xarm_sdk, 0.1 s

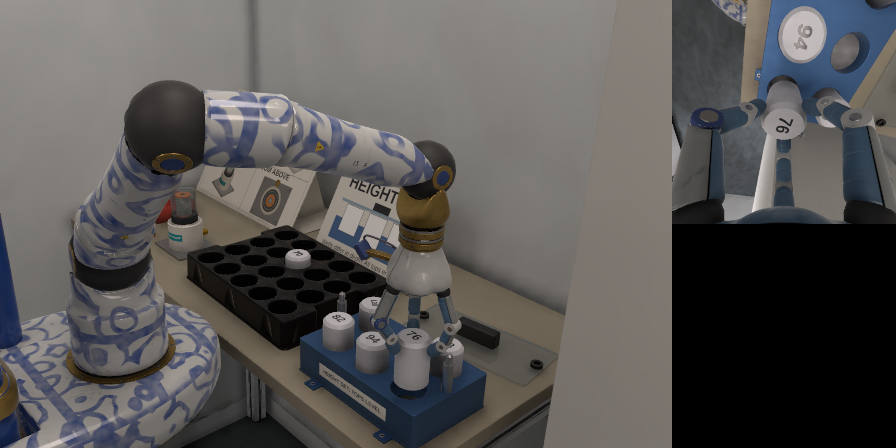R 337 -340 143, 0 0 -100, 95 -30 0, 44, tips 0 -30 146, 26 15 146, -26 15 146. Base. Camera -319 -881 673, 63 68 -39, 74 -68 2
arm.set_servo_cartesian([336.6, -339.7, 142.8, -179.9, 0.0, 72.5])
arm.set_gripper_position(264)
arm.move_thumb(0.0, -30.0, 145.7)
arm.move_index(26.4, 15.1, 145.7)
arm.move_middle(-25.7, 14.7, 145.7)
base.move(0.0, 0.0, 0.0)

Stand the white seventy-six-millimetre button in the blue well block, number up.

arm.set_servo_cartesian([335.5, -338.7, 138.0, -179.9, 0.0, 72.5])
arm.set_gripper_position(174)
arm.move_thumb(0.0, -18.6, 142.0)
arm.move_index(11.3, 6.4, 140.1)
arm.move_middle(-10.8, 6.0, 140.1)
